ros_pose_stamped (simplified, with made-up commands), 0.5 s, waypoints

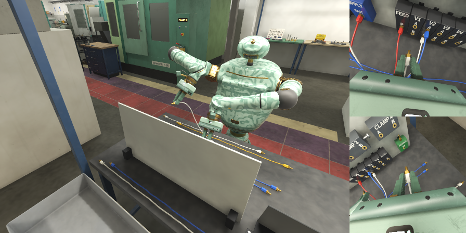R 519 -242 274, 59 -27 -76, -42 -91 0, 15. L 597 -9 143, 64 5 -77, 5 -100 -2, 15. Base. Camera 1212 276 701, -68 -52 -52, -60 80 -1
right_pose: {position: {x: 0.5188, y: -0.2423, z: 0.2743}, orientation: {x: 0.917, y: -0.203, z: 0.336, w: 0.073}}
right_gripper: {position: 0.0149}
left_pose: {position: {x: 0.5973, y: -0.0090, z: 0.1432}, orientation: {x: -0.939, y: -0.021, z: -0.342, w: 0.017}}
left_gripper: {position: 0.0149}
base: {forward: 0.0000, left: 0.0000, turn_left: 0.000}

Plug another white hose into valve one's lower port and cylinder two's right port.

right_pose: {position: {x: 0.5640, y: -0.2266, z: 0.2747}, orientation: {x: 0.933, y: -0.105, z: 0.342, w: 0.037}}
right_gripper: {position: 0.0000}
left_pose: {position: {x: 0.6714, y: -0.0113, z: 0.0695}, orientation: {x: -0.939, y: -0.003, z: -0.344, w: 0.005}}
left_gripper: {position: 0.0000}
